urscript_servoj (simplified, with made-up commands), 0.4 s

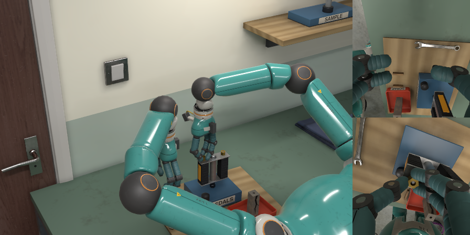R joints 154 36 -103 76 132 -85 147, 489 37 1056, -1 1 -100, 13 -99 -1, 2, tips 0 -11 145, 12 8 147, -12 9 147. L joints 153 82 -99 107 -57 98 40, 438 233 1082, 0 1 -100, 97 -26 0, 46, tips 0 32 129, 12 -31 131, -12 -31 131. Torso joints 385. Base. Camera -500 986 1962, 67 -57 -49, -65 -76 -1
right: servoj([2.6808, 0.6287, -1.7963, 1.3329, 2.3104, -1.4851, 2.5588])
right: rq_move(251)
right: set_thumb([0.000, -0.011, 0.145])
right: set_index([0.012, 0.008, 0.147])
right: set_middle([-0.012, 0.009, 0.147])
left: servoj([2.6740, 1.4356, -1.7232, 1.8711, -0.9993, 1.7018, 0.6952])
left: rq_move(162)
left: set_thumb([0.000, 0.032, 0.129])
left: set_index([0.012, -0.031, 0.131])
left: set_middle([-0.012, -0.031, 0.131])
set_torso([0.385])
set_base([0.000, 0.000, 0.0000])

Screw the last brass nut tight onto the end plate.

right: servoj([2.7103, 0.6198, -1.8518, 1.3274, 2.3520, -1.4585, 2.9461])
right: rq_move(255)
right: set_thumb([0.000, -0.005, 0.142])
right: set_index([0.012, 0.005, 0.145])
right: set_middle([-0.012, 0.002, 0.144])
left: servoj([2.6742, 1.4355, -1.7229, 1.8700, -0.9990, 1.7022, 0.6949])
left: set_thumb([0.000, 0.032, 0.130])
set_base([0.000, 0.000, 0.0001])
